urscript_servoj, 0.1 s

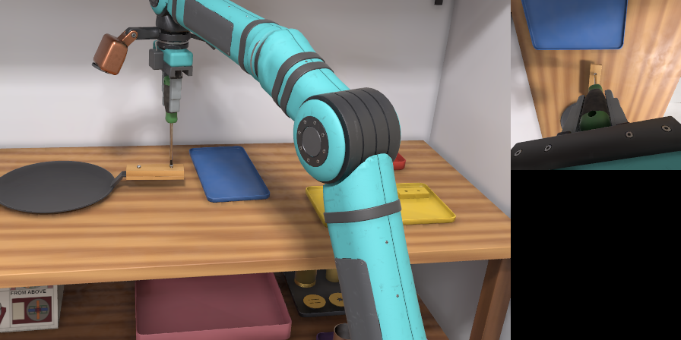R joints -36 22 63 2 95 -84, 712 476 199, -1 3 -100, -86 -50 -1, 32. Camera -545 247 636, 91 3 -42, 6 -100 6
servoj([-0.6235, 0.3758, 1.0932, 0.0282, 1.6592, -1.4739])
rq_move(182)

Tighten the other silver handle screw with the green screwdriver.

servoj([-0.6240, 0.3711, 1.1051, 0.0248, 1.6412, -0.8368])
rq_move(204)
